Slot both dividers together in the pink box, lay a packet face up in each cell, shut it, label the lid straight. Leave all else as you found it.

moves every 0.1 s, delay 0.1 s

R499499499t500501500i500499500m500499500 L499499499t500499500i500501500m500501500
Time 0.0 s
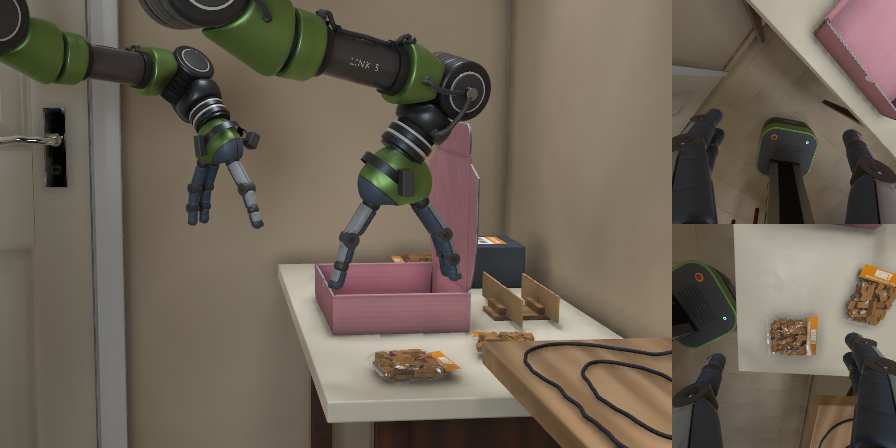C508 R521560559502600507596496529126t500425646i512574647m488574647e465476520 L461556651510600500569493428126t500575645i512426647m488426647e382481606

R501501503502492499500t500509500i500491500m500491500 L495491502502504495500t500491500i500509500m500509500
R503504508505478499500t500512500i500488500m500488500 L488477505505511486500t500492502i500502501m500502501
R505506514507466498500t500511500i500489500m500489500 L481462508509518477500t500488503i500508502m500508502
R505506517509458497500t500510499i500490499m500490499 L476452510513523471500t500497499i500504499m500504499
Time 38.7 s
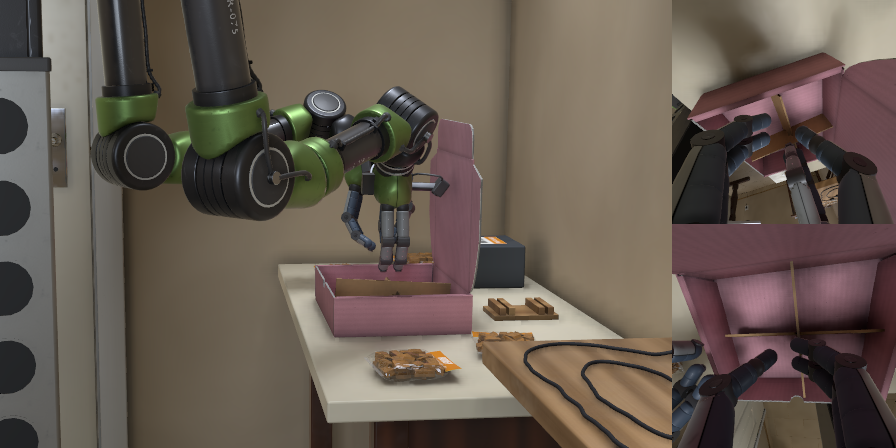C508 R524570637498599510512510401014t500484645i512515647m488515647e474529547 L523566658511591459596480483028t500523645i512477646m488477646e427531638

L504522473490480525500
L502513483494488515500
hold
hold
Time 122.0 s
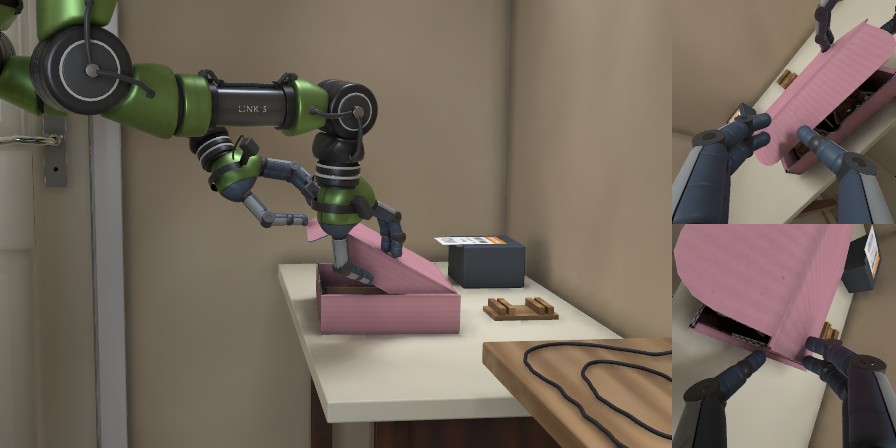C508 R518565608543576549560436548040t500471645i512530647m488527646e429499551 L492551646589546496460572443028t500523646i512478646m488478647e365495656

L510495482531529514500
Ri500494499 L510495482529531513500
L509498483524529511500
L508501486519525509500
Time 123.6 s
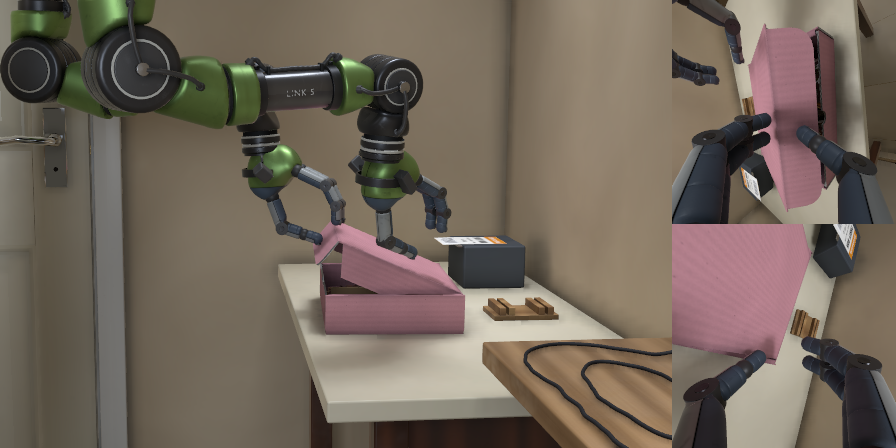C508 R538558616547576545568436536039t500471645i512527647m488527646e449498561 L500557636569571483431571517028t500523645i512478646m488478647e389499658

R534520552512526514500 Lt500502501
R531521549510523514500
R522519537507517511500
R514518523504510507500 Lt500502500
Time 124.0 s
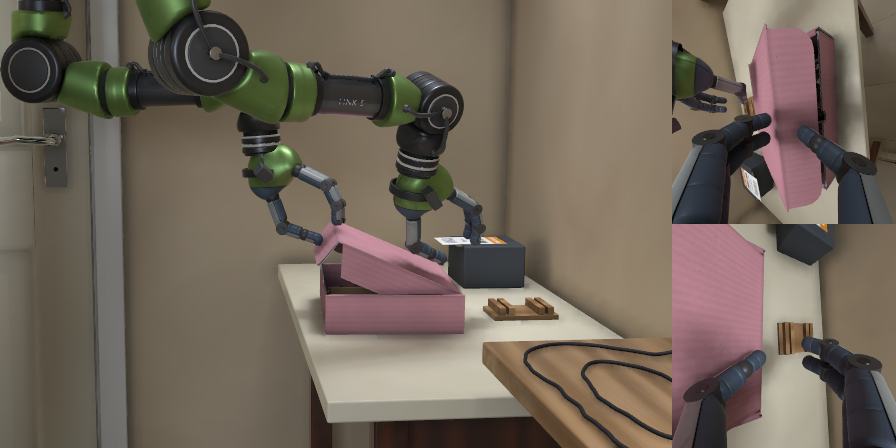C508 R549564631548577542582444509039t500471645i512527647m488527646e463493569 L500557636569571483431571517028t500523646i512478646m488478647e389499658

R505517510
R501515503501502501500
R499510500
Lt500501500
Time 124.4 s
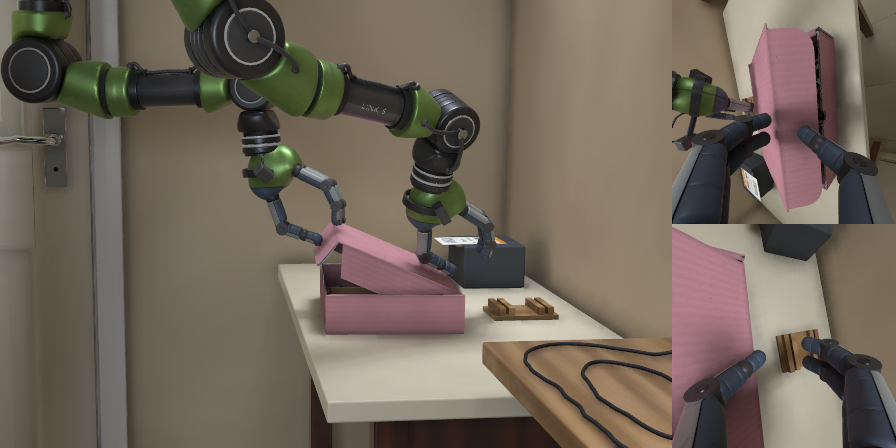C508 R553570637547579540586449500039t500472645i512527647m488527646e471489575 L500557636569571483431571517029t500524645i512478646m488478647e388499658

Rt500497501
hold
Rt500495501 L500500500
Rt500494502
Rt500493502 L502502500t500500501
L505507500
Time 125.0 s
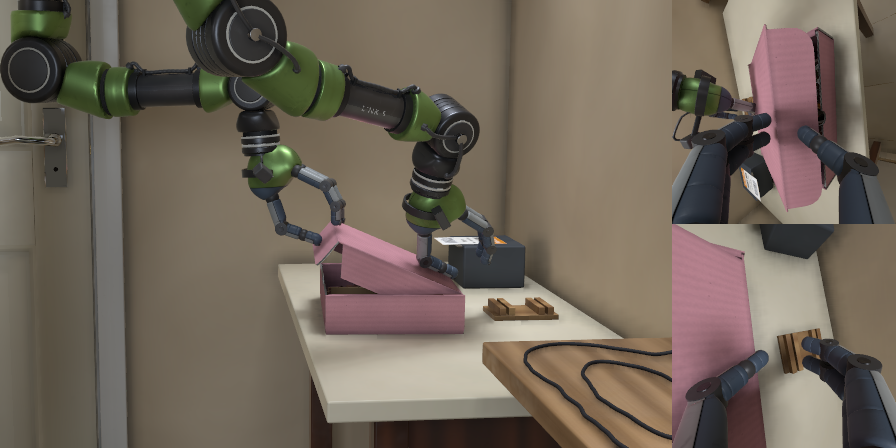C508 R553571637547578540586449499036t500474645i512527647m488527646e471488575 L500557636569571483431571517029t500524645i512478646m488478647e388499658

Rt500492501 L509512500500499500500
Rt500492501 L510514500
L509512500
Rt500491501 L506507500500499499500
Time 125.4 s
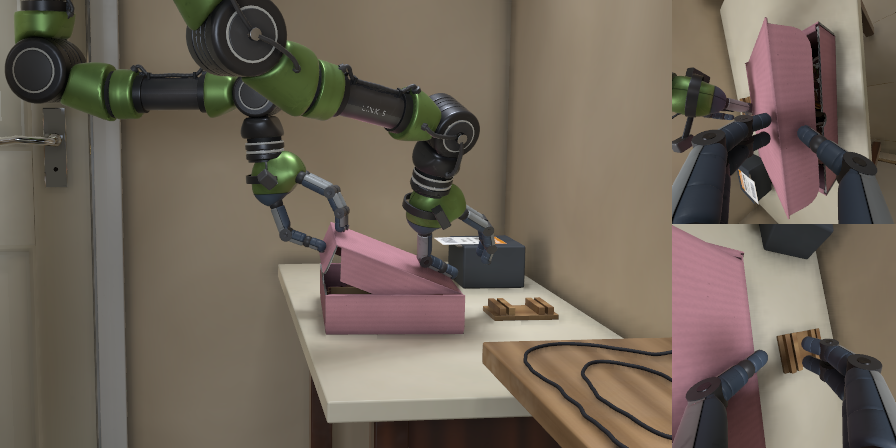C508 R554570637547578540586449499037t500473645i512527647m488527646e471488575 L501560636568571484431570516029t500524646i512478646m488478647e391499657

hold
Lt500499500
Rt500491501
R499500500t500490502 L499500500500500500500t500499499
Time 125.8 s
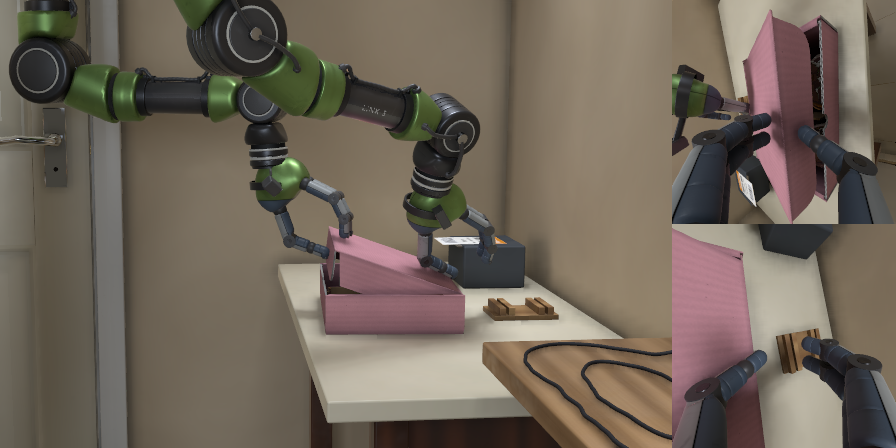C508 R554570637547578540586449499038t500473645i512527647m488527646e472488575 L503562636569571484431570516029t500524646i512478646m488478647e392499657

hold
R499500500 Lt500498499
Rt500491501
L501499500t500498500
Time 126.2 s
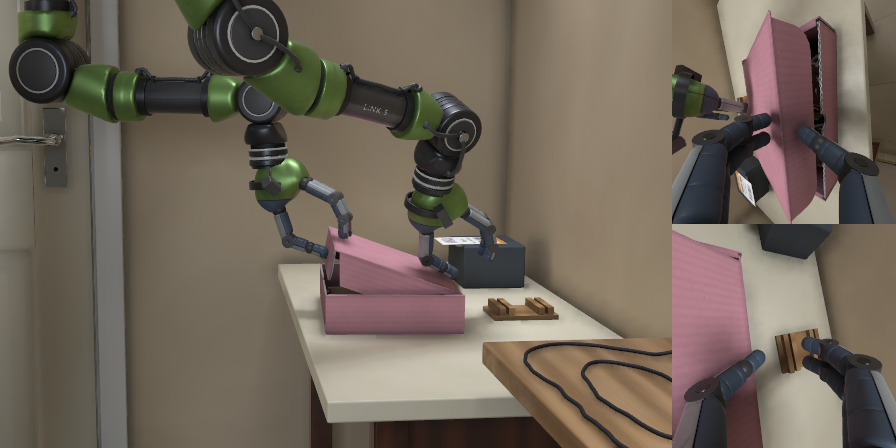C508 R554570637547578540586449499040t500470646i512527647m488527646e472488575 L502562636568571484430570516029t500524645i512478646m488478647e392500657

L502499500
L504499499500500498500
Rt500493500 L505502499
L504508499t500497500
L502513499
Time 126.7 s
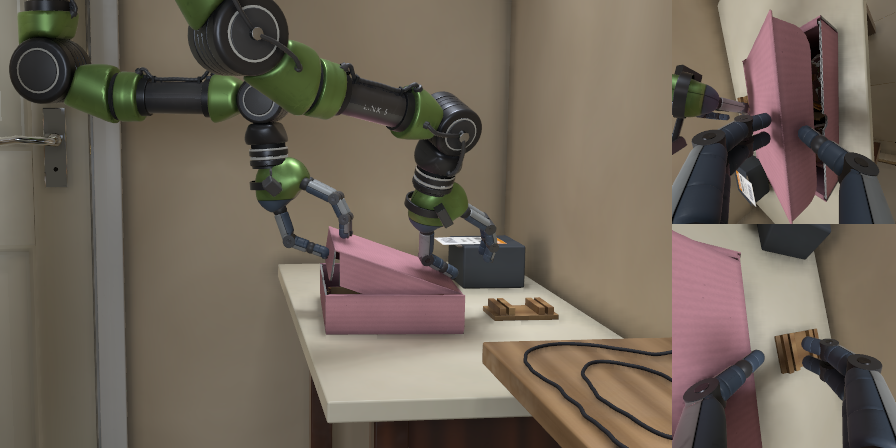C508 R554570637547578540586449499040t500470646i512527647m488527646e472488575 L503562636569571484431570516029t500524645i512478646m488478647e392500657

Rt500494501 L500517499t500497500
L499518499
L499518499
L499515499
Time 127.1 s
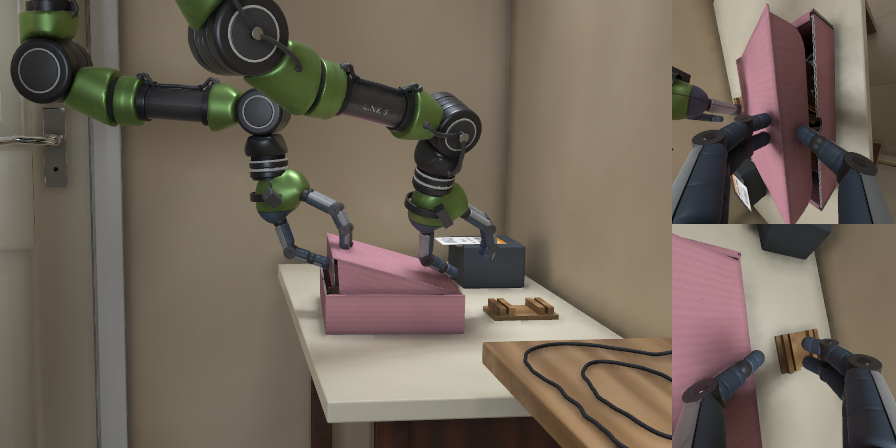C508 R554570637547578540586449499040t500470645i512527647m488527646e472488575 L503567636569571484431571516028t500523645i512478646m488478647e393500657

L500510499
Rt500495501
Li500501500
hold
